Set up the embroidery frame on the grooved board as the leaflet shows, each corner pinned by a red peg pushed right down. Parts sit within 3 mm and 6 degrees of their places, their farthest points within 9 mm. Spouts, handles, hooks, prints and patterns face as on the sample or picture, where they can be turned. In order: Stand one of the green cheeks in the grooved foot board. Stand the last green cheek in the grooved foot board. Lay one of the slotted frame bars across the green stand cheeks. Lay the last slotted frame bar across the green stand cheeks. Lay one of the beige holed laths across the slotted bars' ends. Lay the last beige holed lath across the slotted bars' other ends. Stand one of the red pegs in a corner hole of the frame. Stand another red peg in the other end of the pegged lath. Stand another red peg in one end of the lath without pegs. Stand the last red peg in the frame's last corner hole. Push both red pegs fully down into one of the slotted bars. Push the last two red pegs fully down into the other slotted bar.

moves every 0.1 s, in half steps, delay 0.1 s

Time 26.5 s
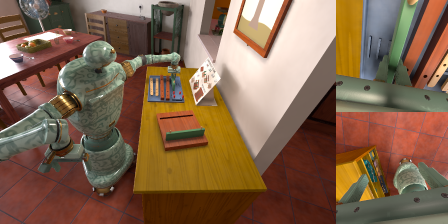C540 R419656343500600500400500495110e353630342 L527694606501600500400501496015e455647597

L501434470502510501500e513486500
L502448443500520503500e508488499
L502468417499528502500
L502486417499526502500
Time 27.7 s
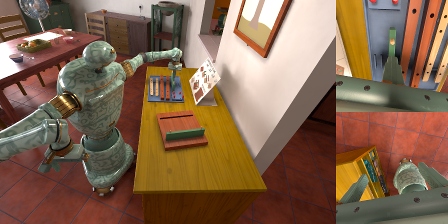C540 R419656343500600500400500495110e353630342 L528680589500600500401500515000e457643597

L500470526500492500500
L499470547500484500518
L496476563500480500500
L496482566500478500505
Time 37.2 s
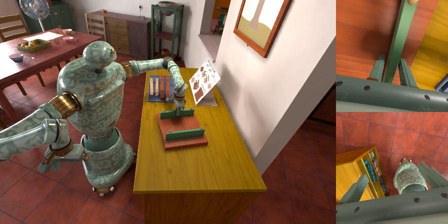C540 R419656343500600500400500495110e353630342 L532694481500600501478500598030e510630550

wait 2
L499488502500500503500
L498474503
L498450503500498500500
L498436509500496500500
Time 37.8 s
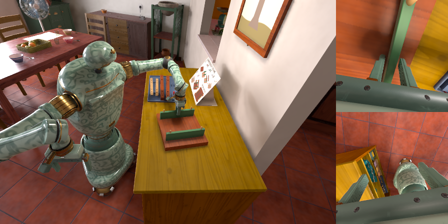C540 R419656343500600500400500495110e353630342 L532690482499600501478499598030e509627551

L494442533500488500500
L490458561500478500503
L486480586500470500500
L483500599500464500500
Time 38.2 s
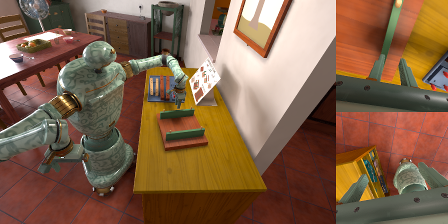C540 R419656343500600501400500495110e353630342 L530679490500600500467500595033e504624561

L480510604500462500500
L481510605502462501500
L482508603502462501500
L482508603502462501503
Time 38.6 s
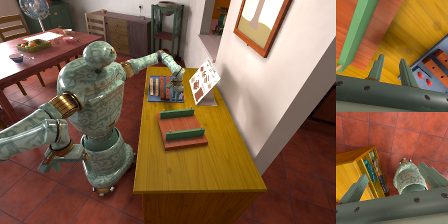C540 R419656343500600501400500495110e353630342 L527681512499600500443500582033e491629578

L482508603502462501500
L482510603502462501500
L481510605500462500500
L481510605501462498500
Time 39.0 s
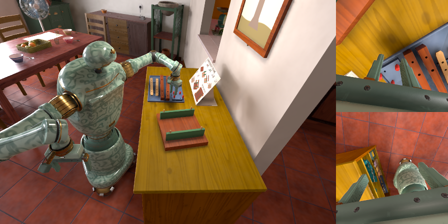C540 R419656343500600501400500495110e353630342 L523683536499600499421500561036e475636591

L481508605503462500500e423536533
L482508603502462501503e429536526
R500500500 L484510604502462501500e433532521
L483510606503462500500e436524516
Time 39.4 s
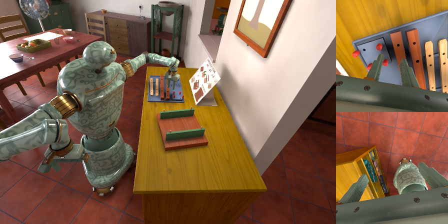C540 R419656343500600501400500495110e353630342 L520685558499600499407500537039e459643597

L481508605503464500500e439520513
L482508603502464501500e444518510
L485508597502464501500e455516505
L486508586503468500503
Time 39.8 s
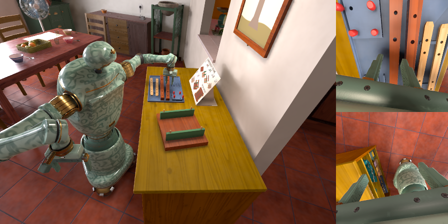C540 R419656343500600500400500495110e353630342 L516686577499600499401499515039e448647599

L489504563503478500500
L493502541501486498500
L498500519500494500500
L498500506
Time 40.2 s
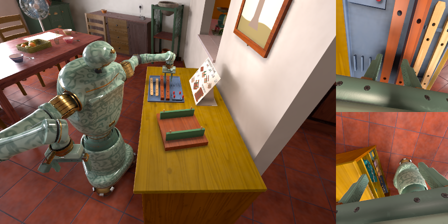C540 R419656343500600500400500495110e353630342 L515687589500600499400500500042e444648599

hold
hold
hold
hold
hold
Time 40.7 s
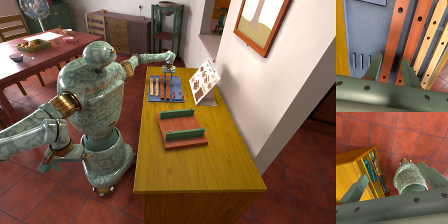C540 R419656343500600500400500495110e353630342 L515687589499600499400499500042e444648599

hold
L503500500
hold
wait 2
L498508499
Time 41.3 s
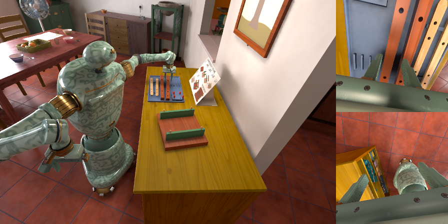C540 R419656343500600500400500495110e353630342 L515688589499600499400499500042e445648599

L500520500501500498500
L502538501e492522497
L500550500e492534494
L499550502
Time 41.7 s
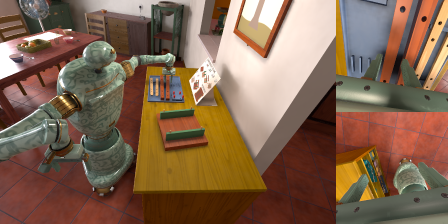C540 R419657343500600501400500495110e353630342 L515695589500600500400500500042e444652598

L499544502
L499540502501500498500
L500538500
L500530500
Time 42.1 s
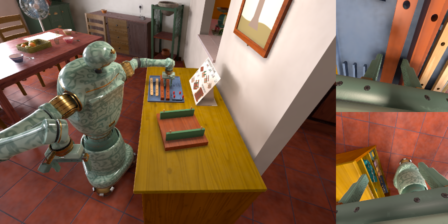C540 R419656343500600500400500495110e353630342 L515704589500600501400500500042e443656598

L500522500
L500512500e498514496
Le497510498
hold
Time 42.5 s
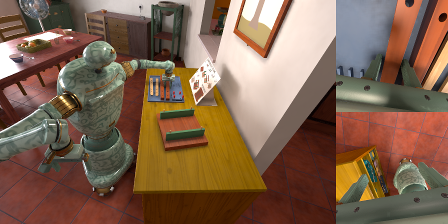C540 R419656343500600500400500495110e353630342 L515707589501600501400501500042e443658597

L497500500500500500460
L498498499500500500460
L500500500500500500471
hold
hold
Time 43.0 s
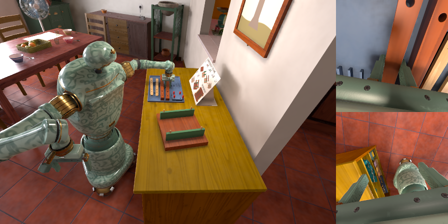C540 R419656343500600500400500495110e353630342 L515707589501600501400501500029e443658597

hold
L499486502
L499472502
L498448499
L501432493e511472506
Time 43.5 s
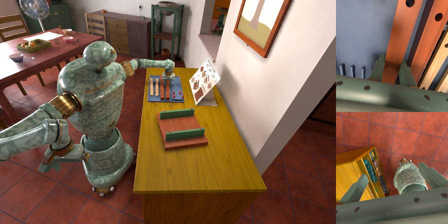C540 R419656343500600500400500495110e353630342 L515702589501600500400501500029e443655598

L508428473502498501500e523466506
L518438451e538460504
L528456425499496502500e547460501
L535468410499496502500e559464496
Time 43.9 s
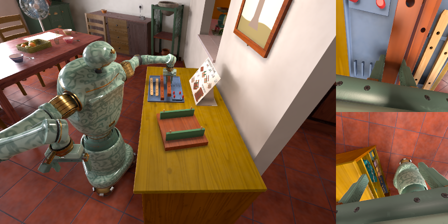C540 R419656343500600500400500495110e353630342 L518689579500600501400500498029e449647599

L537474404500496500500e570468489
L537476402500496500500e572470483
L537476402498496499500
L538474403498496499500
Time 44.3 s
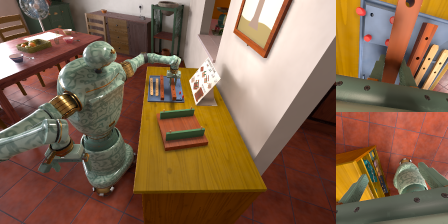C540 R419656343500600500400500495110e353629342 L526684558500600501400500495029e465640595

L537476404498494499500
L537476402
L537476402500496500500
L537476402500496500500
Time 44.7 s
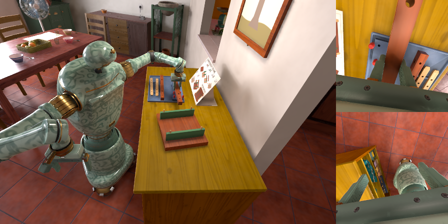C540 R419656343500600500400500495110e353630342 L534680538500600501400500491029e481633587

L538478400498496499500
L538478403498496499500
L537478404498494499500
L537480402e561468423
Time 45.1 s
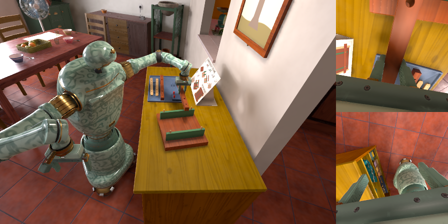C540 R419656343500600500400500495110e353630342 L543675514499600500401499487029e496627573

L537482402501496498500e554468418
L538482403501496498500e549470412
L540484401498496499500
L538486403498494499500
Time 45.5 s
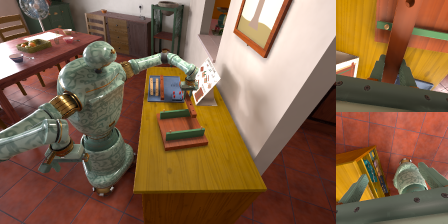C540 R419656343500600500400500495110e353629342 L549673495499600501401499484029e507621554

L538488400498494499500
L538486400500496497500
L538486403500496497500
L536492409500496497500
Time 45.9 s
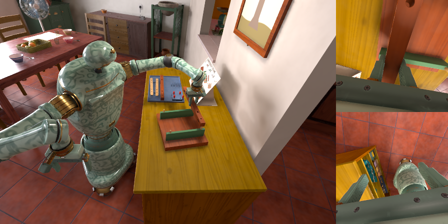C540 R419656343500600500400500495110e353629342 L558670472499600501402499480029e513619531

L530512429498496499500
L523528452
L513534477
L505528494
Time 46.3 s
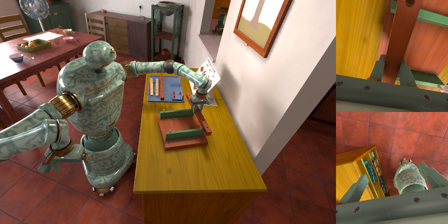C540 R419657343500600500400500495110e353629342 L561676462499600500402499478029e514623517

L502514504
L501504506
L500498503
hold
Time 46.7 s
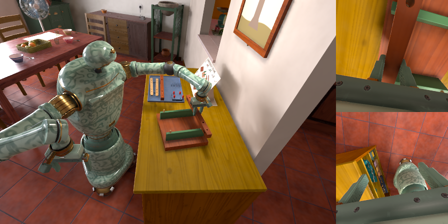C540 R419656343500600500400500495110e353629342 L562678462499600500402499478029e514624517

hold
hold
hold
L498496503
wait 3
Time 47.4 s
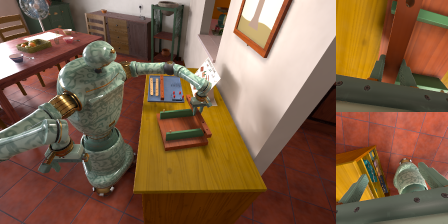C540 R419656343500600500400500495110e353629342 L561678463499600500402499478029e514624517

hold
L497502500
L497506500
L497510500
L500508500
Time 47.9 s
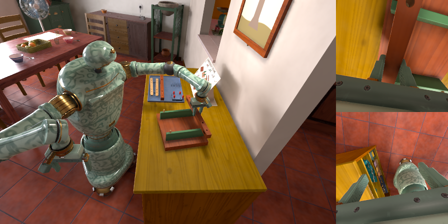C540 R419656343500600500400500495110e353629342 L561679463499600500402499478029e514625518

L500508500
L499508502501500498500
L499510502
L499510502
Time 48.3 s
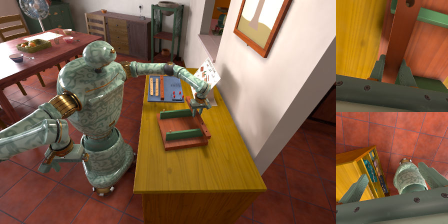C540 R419657343500600500400500495110e353629342 L561682462500600501402500479029e514626518

L499510502
L499510502
L499508502
L499508502
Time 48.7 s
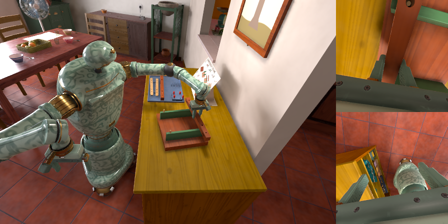C540 R419657343500600500400500495110e353629342 L561684462500600500402500478029e514628518

L499508502
L499510502
L499514502502500501500
L500498500500500500500
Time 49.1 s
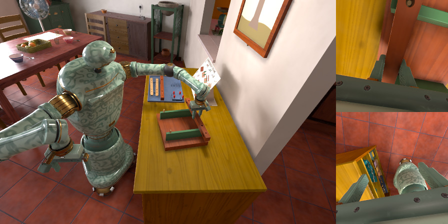C540 R419656343500600500400500495110e353629342 L561685463500600500402500478029e514628518

hold
hold
L499498502
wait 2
L499500502502500501515
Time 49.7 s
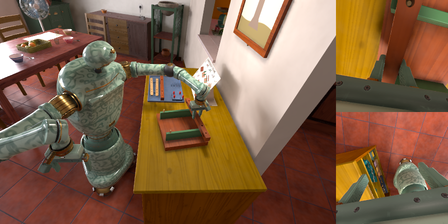C540 R419656343500600500400500495110e353629342 L561685462500600500402500478029e514628518

hold
hold
hold
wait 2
L497486500
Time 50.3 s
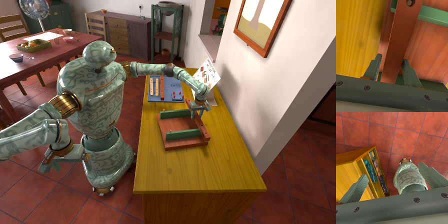C540 R419656343500600500400500495110e353629342 L561685463499600501402499478044e514628518

L497470500
L496446505
L493432512
L481444541500502500500
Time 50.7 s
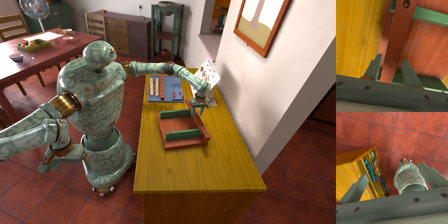C540 R419657343500600500400500495110e353629342 L561675464499600501402500479044e514623519

L466466572
L456488595500504500500
L451500601
L451506601500504503500
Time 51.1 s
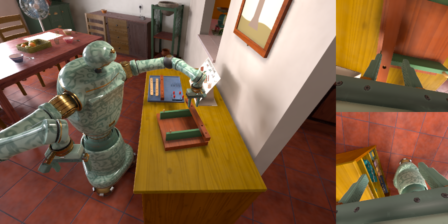C540 R419656343500600501400500495110e353629342 L553671481501600500402501481044e511621541

L450504603500504503500
L450506603500504503500
L450506603502504501500
L450506603502504501500
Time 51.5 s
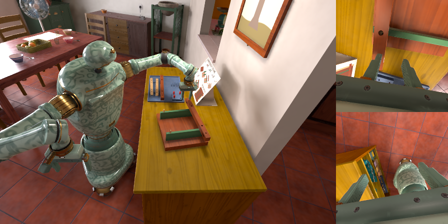C540 R419656343500600501400500495110e353629342 L543672502500600500401500484044e503624562

L450508603499504502500
L450512603499504502500
L450514603502504501500
L449516600502504501500
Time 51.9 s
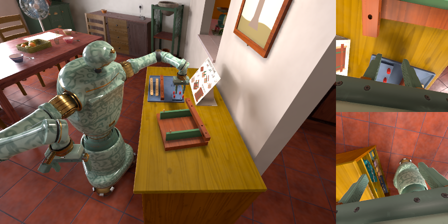C540 R419656343500600501400500495110e353629342 L532675526501600500401501487044e489630581

L449518600502504501500
L450520603500504503500
L451520601500504503497
Re499500502 L451518601502504501500e407544541
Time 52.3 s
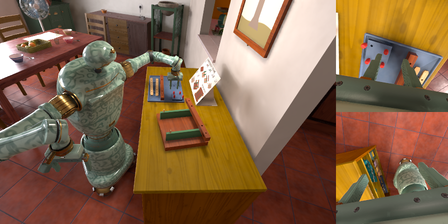C540 R419656343500600501400500495110e353629342 L523678544500600500401500489041e470637593

L451518601500504500500
L450518598500504500500
L450520603502504501500e408540517
L451518601502504501500e414542509
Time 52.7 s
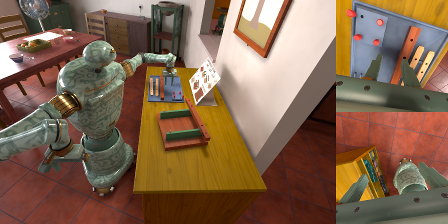C540 R419656343500600501400500495110e353629342 L513682565501600500400501492041e450646599

L452518600502504501500e419526505
L454518594502504501500e425516502
L458516586e438518497
L471510563500502500500e460516496
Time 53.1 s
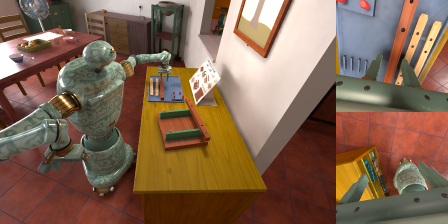C540 R419656343500600501400500495110e352629342 L504686585500600500400500495041e435651599

L482506539e476502499
L491502518
hold
L499500502
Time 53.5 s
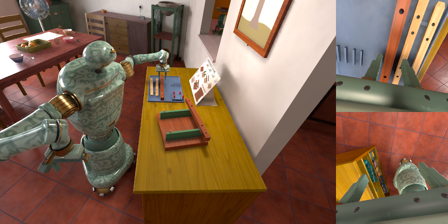C540 R419656343500600500400500495110e353629342 L501687590501600500400501495041e432652599

hold
hold
hold
L500500500
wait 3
L500510500
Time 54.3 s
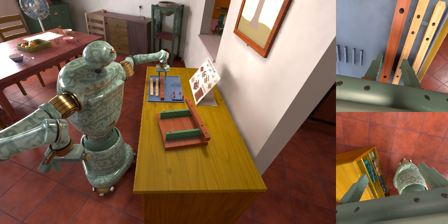C540 R419656343500600500400500495110e353629342 L502687590500600500400500495041e432652599

L501522498500502500500
L500540500
L500552500e496538489
L500552500e497540488
